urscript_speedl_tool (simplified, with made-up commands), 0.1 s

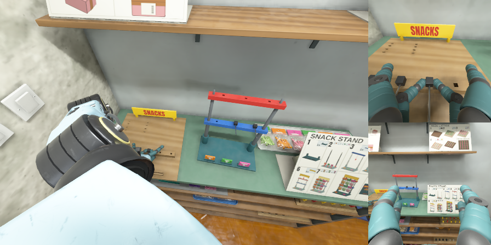R 461 277 -171, 11 5 99, 99 0 -11, 112, tips 19 -66 131, 19 66 131, -19 66 131, -19 -66 131. L -188 691 400, 9 40 91, 100 -2 -9, 112, tips 18 75 127, 19 -75 127, -19 -14 132, -19 14 133. Base. Head 48 50. Camera 750, 0 77 64, 100 0 0

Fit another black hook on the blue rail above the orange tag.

right: speedl(in_tool([0.000, 0.000, 0.000, 0.00, 0.00, 0.00]), a=5)
right: rq_move(0)
right: set_thumb([0.000, 0.000, 0.000])
right: set_index([0.000, 0.000, 0.000])
right: set_middle([0.000, 0.000, 0.000])
right: set_ring([0.000, 0.000, 0.000])
left: speedl(in_tool([0.000, 0.000, 0.000, 0.00, 0.00, 0.00]), a=5)
left: rq_move(0)
left: set_thumb([0.000, 0.000, 0.000])
left: set_index([0.000, 0.000, 0.000])
left: set_middle([0.000, 0.000, 0.000])
left: set_ring([0.000, -0.012, -0.011])
set_base([0.000, 0.000, 0.00])
set_head([0.00, 0.00])
